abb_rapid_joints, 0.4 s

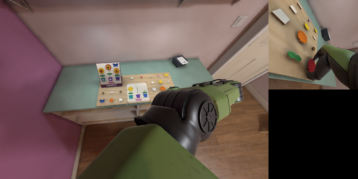R joints -52 59 96 -63 92, 114 -598 26, -40 -26 -88, 51 -86 2, 31, tips 15 14 124, 15 77 126, 6 44 70, -10 41 61. Torso joints 814. Base. Head -46 57. Camera 98 -52 756, 37 -39 -84, -72 -69 0
MoveAbsJ [-52.1,59.4,95.7,-63.2,92.2], vmax, fine, tool0;
g_MoveTo 31.2;
Set_thumb [15.1,14.4,124.4];
Set_index [15.0,77.3,125.6];
Set_middle [6.0,43.8,69.6];
Set_ring [-9.9,40.8,61.3];
Set_torso [814.3];
Set_base [0.0,0.0,0.0];
Set_head [-46.3,57.5];

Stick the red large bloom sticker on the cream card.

MoveAbsJ [-52.8,60.2,96.5,-63.8,92.5], vmax, fine, tool0;
g_MoveTo 16.6;
Set_thumb [14.5,23.3,123.6];
Set_index [15.7,67.2,124.6];
Set_middle [6.0,43.8,64.7];
Set_ring [-9.9,41.9,56.9];
